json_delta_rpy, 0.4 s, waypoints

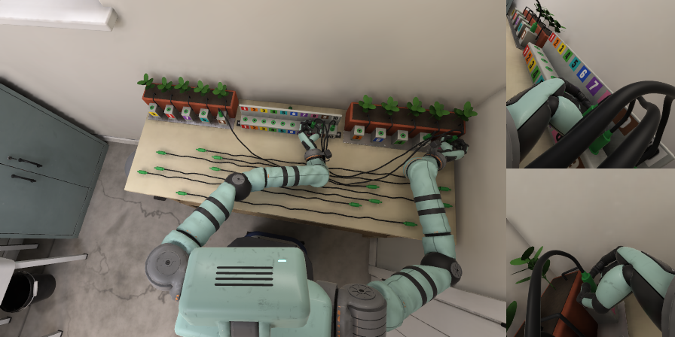R 632 -558 83, 94 -17 -29, -19 -98 -3, 4, tips 15 27 91, 15 49 92, 6 38 53. L 636 -95 71, 95 -32 -6, -32 -95 1, 3, tips 15 -27 90, 15 -49 92, 6 -38 53. Base. Camera 195 -36 940, 25 15 -96, 18 -98 -10

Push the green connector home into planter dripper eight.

{"right": {"position": {"x": 2.4, "y": 0.1, "z": -7.9}, "rotation": {"roll": -0.8, "pitch": 1.6, "yaw": 0.0}, "grip": 0.00, "thumb": {"thumb_x": 0.5, "thumb_y": 10.0, "thumb_z": -4.6}, "index": {"index_x": 2.1, "index_y": -9.5, "index_z": -6.6}, "middle": {"middle_x": 0.0, "middle_y": 0.0, "middle_z": -0.1}}, "left": {"position": {"x": 0.1, "y": 0.7, "z": -7.6}, "rotation": {"roll": -0.1, "pitch": 2.5, "yaw": 0.3}, "grip": 0.00, "thumb": {"thumb_x": 0.6, "thumb_y": -9.5, "thumb_z": -4.5}, "index": {"index_x": 2.0, "index_y": 9.5, "index_z": -5.5}, "middle": {"middle_x": 0.0, "middle_y": 0.0, "middle_z": 0.1}}}
